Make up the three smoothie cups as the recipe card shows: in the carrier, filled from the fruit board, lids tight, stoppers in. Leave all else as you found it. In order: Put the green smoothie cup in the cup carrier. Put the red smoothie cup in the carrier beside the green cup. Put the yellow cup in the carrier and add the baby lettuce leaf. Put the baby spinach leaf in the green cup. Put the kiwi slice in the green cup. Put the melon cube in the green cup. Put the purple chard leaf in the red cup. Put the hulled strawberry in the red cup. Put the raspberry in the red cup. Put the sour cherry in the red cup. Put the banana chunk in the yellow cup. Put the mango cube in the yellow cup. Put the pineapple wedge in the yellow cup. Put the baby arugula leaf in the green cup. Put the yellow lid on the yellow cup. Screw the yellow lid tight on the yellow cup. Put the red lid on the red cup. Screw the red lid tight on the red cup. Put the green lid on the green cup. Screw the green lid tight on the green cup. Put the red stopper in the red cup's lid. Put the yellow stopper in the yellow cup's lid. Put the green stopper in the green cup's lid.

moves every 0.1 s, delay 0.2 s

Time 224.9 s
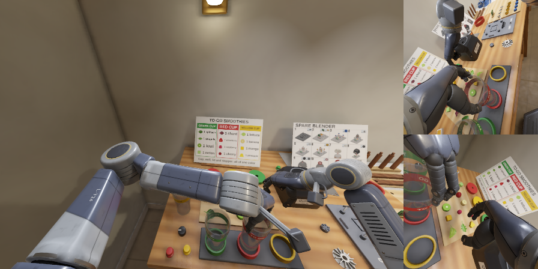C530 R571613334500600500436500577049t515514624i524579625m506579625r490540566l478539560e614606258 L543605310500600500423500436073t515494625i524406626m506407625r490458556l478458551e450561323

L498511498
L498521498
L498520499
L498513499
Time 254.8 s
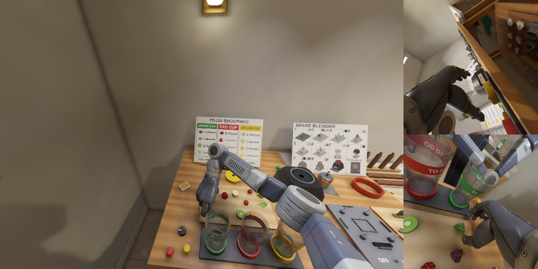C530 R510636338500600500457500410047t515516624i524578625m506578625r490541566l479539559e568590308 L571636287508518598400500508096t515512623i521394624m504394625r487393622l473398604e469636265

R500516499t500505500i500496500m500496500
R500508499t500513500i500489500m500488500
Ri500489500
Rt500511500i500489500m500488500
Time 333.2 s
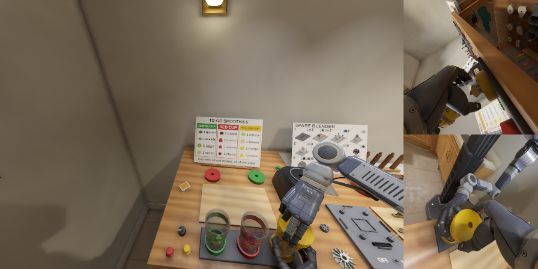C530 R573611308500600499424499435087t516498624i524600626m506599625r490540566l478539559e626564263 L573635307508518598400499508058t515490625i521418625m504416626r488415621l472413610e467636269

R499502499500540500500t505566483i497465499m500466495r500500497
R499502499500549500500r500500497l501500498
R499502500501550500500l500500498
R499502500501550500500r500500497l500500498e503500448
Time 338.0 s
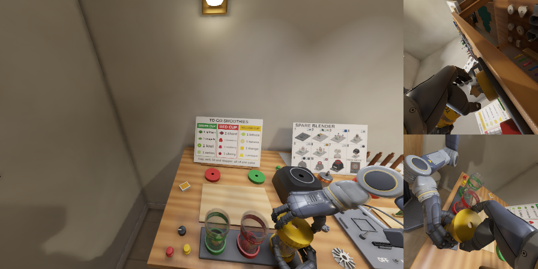C530 R573611309500600500412500548083t513500624i525598626m506598625r491541559l479541554e629563229 L573635307508518598400500509058t515490625i521418625m504416626r488415621l472413609e467636269

R500502499500540499500t508565482r499501499l500501498
R499503499500537500500e492473489
R499503499500536500500e497490498
R501502499500535500500t515565483i495468501r500501499e500495505
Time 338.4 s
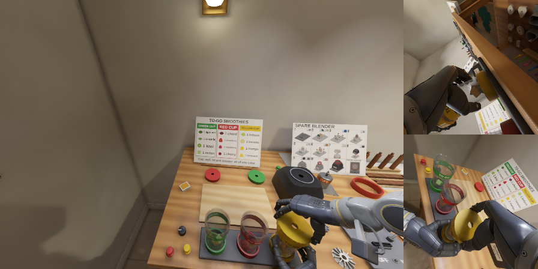C530 R573611309500600500454500589083t508500624i526598626m508599625r490542557l478542551e626550220 L573635307509518598400500509058t515490625i521418625m505416626r488415621l472413609e467636269

R502502500500530500500
R502502499499523499500t522565482i493469500m496463494r500501499e503497514
R501502499499514499500t524566482
hold
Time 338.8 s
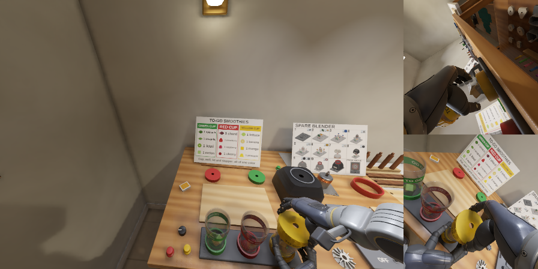C530 R573611309499600501488499599082t503500623i527597627m509599625r490543556l478542551e626549223 L573635307511518598401499511058t514491625i521419625m505417625r488415621l472413609e466636269

Rt527566482
hold
Lt503459490i499521496m500513497r500506500l500501500
Lt500492500i500504500m500502500r500501500l501500500
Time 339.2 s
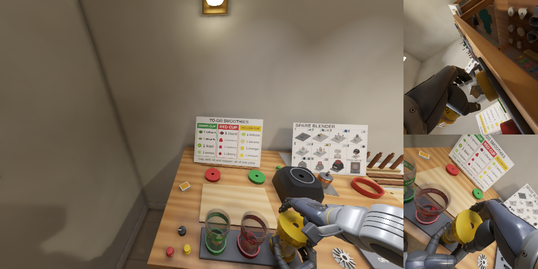C530 R573611309500600501492499600083t505500623i527596626m509599625r490543556l478542551e627549224 L574635307512518598401500512058t514491625i521419625m505417625r488415621l472413610e466636269

Rt525568481i492470500 L499498498t500501499i500499500m500498500r500498500l500498500
Rt519569480m497467495 Lt500502499i500497500m500497500r500496500l500498500
Lt500502499i500496500m500496500r500495500l500497500
Rt498567482m502470496 Lt500503499i500493500m500494500r500493500l500495498
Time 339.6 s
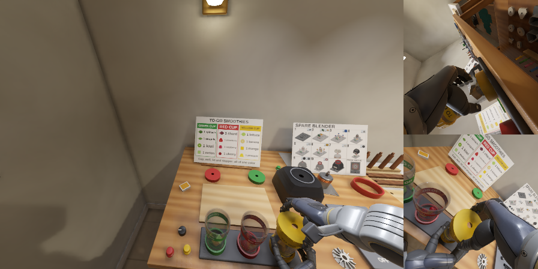C530 R573611309501600500494500600083t527498624i521598626m504595625r490543556l478542551e626549224 L573635307510518598401500510062t514494624i521418625m505416625r488415621l473412609e466636269

R497501499500502501500t493564483i501468501 L498499494t501510499i500486500m500486500r500487500l499489495
Rt490560487i502471502m504473497 L497499482t501517499i500481500m499481501r500484500l500488495
Rt495537497i502483502m503484499 L494500469t501510500i500488500m499487500
Rt500506500i500497500m500497500 L490500458t500502501i500497500m499496500r500495500l499492496
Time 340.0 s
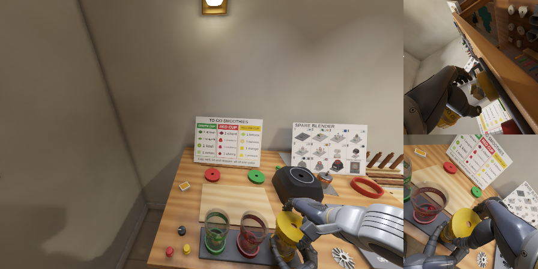C530 R573611309501600500496500600081t532500624i518598626m502595625r490543556l478542551e626549224 L573635305508518598400500509081t514502623i521407625m505406625r488403622l473407608e467636268

R498496498t503499499i499501500m499500500 L480500460t500496501i500504500m500503499r500502500l499497499
R497485499500499501500t503498500i498502500m499502500e500502495 L463501478t500496501i500500499m500504500r500505500l499501501
R495473503500497501500t502497500i499502500m500503500e501505501 L451501495
R489465512500494500500t499494500i500503499m501506500r500499501l500499501e504505518 L446499503
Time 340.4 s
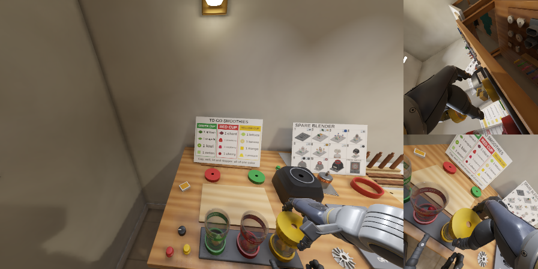C530 R573609309500600500496500600087t533497623i518601625m501597625r490543556l478542551e626549223 L563635289509518598400500509090t515507624i521404627m504399625r488397622l472398604e459639262

R483470523500492500500t490490499i503503499m503509500r500499502e506506538 L452499508t500499500i500496498m500501500r500502500l500502501
R478489533500492500500t486492500i505503500r500498506l501498505e504503553 L467500517i500496498m500501500
R475506539500492500500t486496500i505502500m503504500r500499504l500499504e500500558 L482500525i500496498
R474515541500493500500t491499500m502501500l500499503e495502558 L494501531i500496498
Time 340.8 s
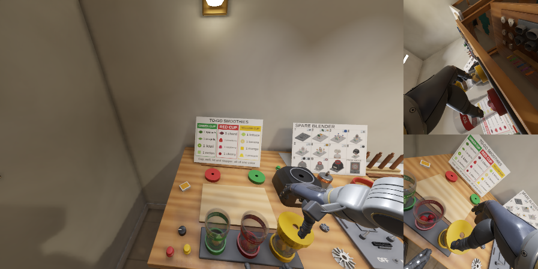C530 R567598319500600500486500599096t525488623i520605624m504605625r490541558l478540553e629551239 L544635293509518598400500509087t515505624i521405627m504401625r488401621l472402606e439639240

R474517540500494500500t495501500r500498503l501498503e491506555 L500501531i500496498
R474517539501494500500m501500500r500498503l501499503e488508550 L501500528i500494498
R473517539501494500500r500499503e485509547 L500499521t500492501i500495499m500502500
R473517539501494500500t499500500r500500502e482512545 L500499510t500499500i500493498m500501500
